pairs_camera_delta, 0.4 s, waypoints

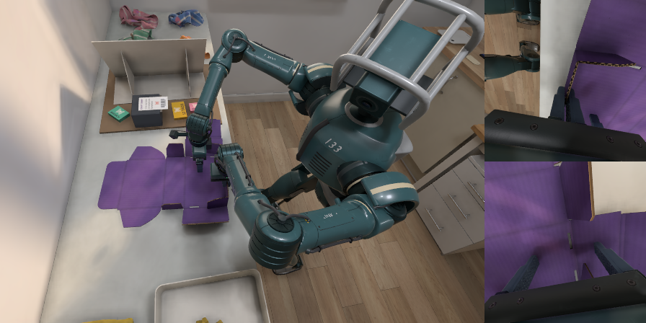R -167 -16 970, -14 48 87, -14 -87 47, 100. L -55 76 882, -10 46 88, -99 4 -13, 5. Base. Camera 815, 10 -58 -81

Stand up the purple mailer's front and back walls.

R: position x=+4 y=-2 z=-5 rotation rx=+1.4 ry=+0.2 rz=-0.8 grip=+1 | L: position x=+0 y=+3 z=-1 rotation rx=+0.0 ry=+0.0 rz=-0.1 grip=-5 | base forward=+0 left=+0 turn_left=+0.0
